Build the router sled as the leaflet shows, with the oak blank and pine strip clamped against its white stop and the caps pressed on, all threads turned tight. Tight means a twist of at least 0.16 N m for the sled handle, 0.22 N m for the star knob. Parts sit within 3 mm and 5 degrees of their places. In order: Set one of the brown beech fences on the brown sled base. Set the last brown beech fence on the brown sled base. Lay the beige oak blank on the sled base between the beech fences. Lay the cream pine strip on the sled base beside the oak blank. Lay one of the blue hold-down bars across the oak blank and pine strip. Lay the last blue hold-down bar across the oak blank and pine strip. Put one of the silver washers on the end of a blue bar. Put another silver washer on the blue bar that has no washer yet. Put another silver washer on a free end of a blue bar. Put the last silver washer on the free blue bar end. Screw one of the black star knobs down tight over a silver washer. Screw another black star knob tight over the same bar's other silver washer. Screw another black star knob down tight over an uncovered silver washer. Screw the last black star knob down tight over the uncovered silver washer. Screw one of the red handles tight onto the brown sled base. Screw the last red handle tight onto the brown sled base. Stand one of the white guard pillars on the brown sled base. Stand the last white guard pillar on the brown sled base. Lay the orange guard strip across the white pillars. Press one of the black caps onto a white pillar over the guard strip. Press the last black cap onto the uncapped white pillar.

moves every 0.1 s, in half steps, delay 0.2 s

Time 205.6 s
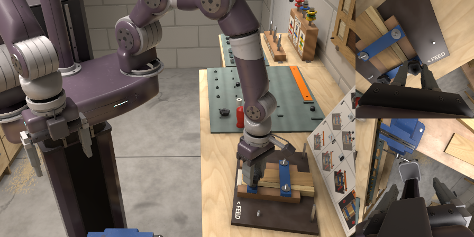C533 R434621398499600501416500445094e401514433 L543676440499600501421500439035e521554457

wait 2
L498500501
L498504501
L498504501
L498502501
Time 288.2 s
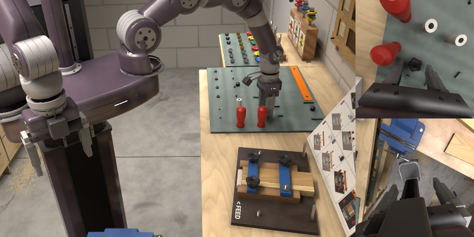C533 R435621399499600501416499445094e401514433 L574687542499600499485501599057e536573526

L497502499
hold
hold
L499498498500500500460
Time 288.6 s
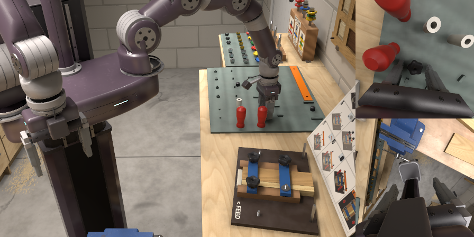C533 R434621398499600501416499446094e401514433 L573689542500600499485501599057e537574526

L499498498500500500460
L498498501500500500460
L498498501500500500490
L497498499500500500490
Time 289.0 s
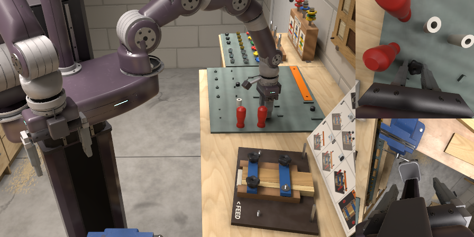C533 R434621399499600501416499445094e401514433 L574689542500600499485501599035e537574526

L497498499500500500490
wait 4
L499488498
L499478498
L497462499
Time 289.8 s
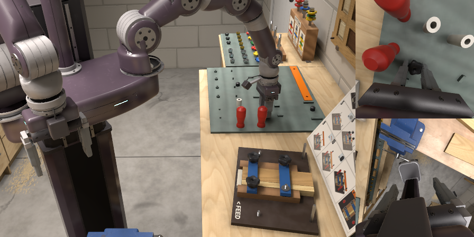C533 R434621399499600501416499445094e401514433 L574688542500600499485501599035e537573526

L497448499
L498434496500498500500
L497426490500494500500
L495428473500484500500
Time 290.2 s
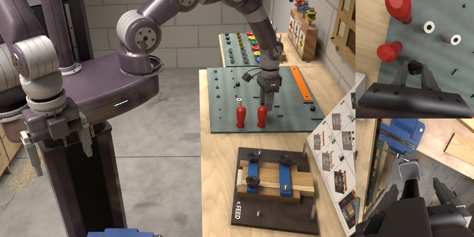C533 R434621399499600501416499446094e401514433 L574678541500600499484501599035e534564525

L496436455498474501500
L494452430498462501500
L491470409498450501500
L491486396498442501500
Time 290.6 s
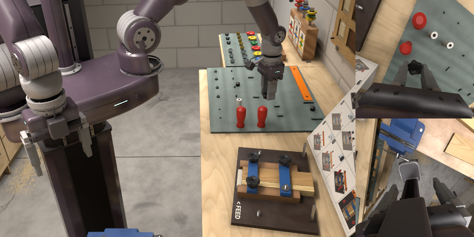C533 R434621399499600501416499446094e401514433 L573664532500600499465501594035e531552518

L491498388498438501500
L490504389497436499500
L488506390497436499500
L491504391497438499500
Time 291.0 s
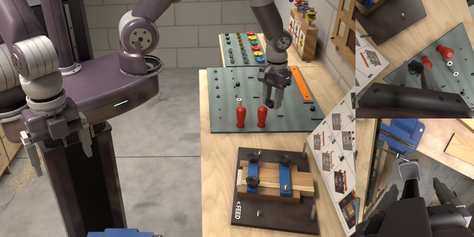C533 R435621398499600501416499445094e401514433 L571663509500600500427500569035e531548505

L490506389497438499500
L490508389497438499500
L489508388498436501500
L490508389498436501500
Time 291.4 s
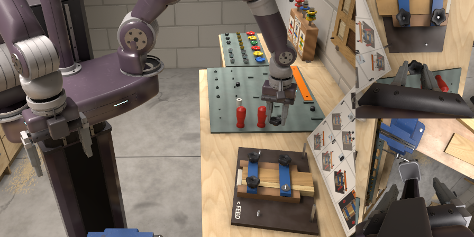C533 R434621398499600501416499445094e401514433 L569665485500600500404500528035e531548490

L490506389497438499500
L487506389497438499500
L488506390498438501500
L489508392498438501500
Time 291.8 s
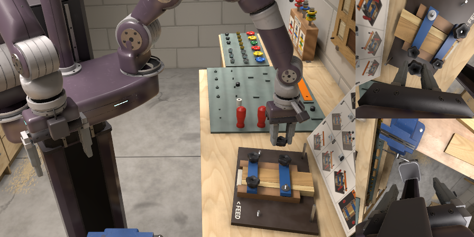C533 R435621398499600501416499445094e401514433 L567667462500600500402500481035e530551475

L489510397498440501500
L491514414498450501500
L493518433499462498500
L496518459499476498500
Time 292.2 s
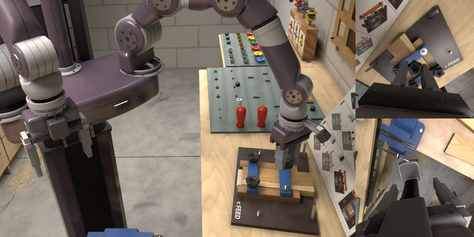C533 R435621398499600501416499445094e401514433 L565669440499600501419499442035e528557462

L498514483497490499500
L498506496
hold
hold
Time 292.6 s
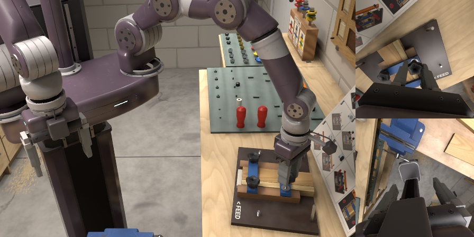C533 R434621398499600501416499445094e401514433 L565672435499600500426499433035e528561459

hold
L497498499
hold
hold
hold
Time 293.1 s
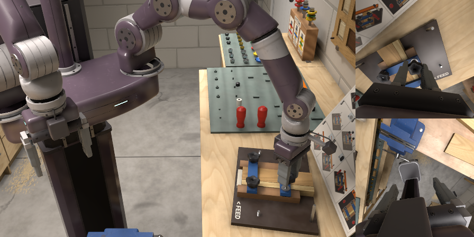C533 R434621398499600501416499446094e401514433 L565673434499600500426499433035e528561459

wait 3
L498500501
L497502504
L497504504
L497506504502498499500
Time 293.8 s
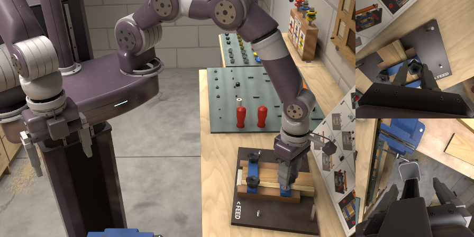C533 R434621398499600501416499445094e401514433 L565673435499600500426499433035e529561459

L497510504
L496512502500500500500
L498510501
L498508501
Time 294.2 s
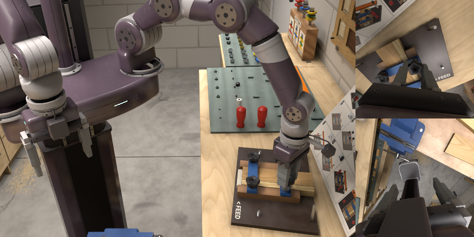C533 R434621398499600501416499445094e401514433 L565676435499600501426500433035e529563458

hold
hold
hold
L498500501
